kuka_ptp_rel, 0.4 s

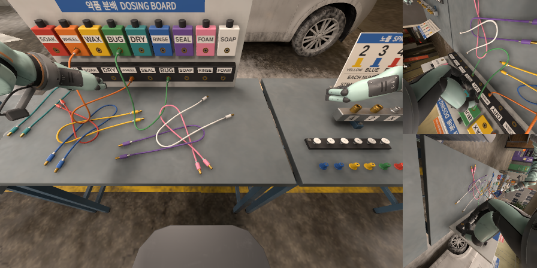R joints 22 71 20 116 127 -94 -65, 475 -347 1075, 80 -1 -60, -19 95 -27, 0, tips 15 31 90, 16 48 92, 5 37 63. L joints 72 101 -50 130 88 -57 -17, 501 301 1075, 69 41 -60, -31 91 27, 0, tips 15 -29 90, 16 -48 92, 5 -36 62. Torso joints 215. Base. Head 0 45. Camera 155 0 1328, 59 0 -81, 0 -100 0

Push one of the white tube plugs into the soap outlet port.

R: PTP_REL {A1 1.57, A2 0.12, A3 -1.93, A4 -0.47, A5 -0.70, A6 0.31, A7 0.30}
L: PTP_REL {A1 -0.49, A2 -0.42, A3 -0.35, A4 -1.26, A5 0.05, A6 0.82, A7 -1.34}
L: GRIP(0.0)
L: SET_thumb({thumb_x 0.9, thumb_y -9.7, thumb_z -5.7})
L: SET_index({index_x 2.1, index_y 9.0, index_z -5.8})
L: SET_middle({middle_x -0.2, middle_y 0.1, middle_z -2.4})
SET_base({forward 19.2, left 13.6, turn_left -0.01})
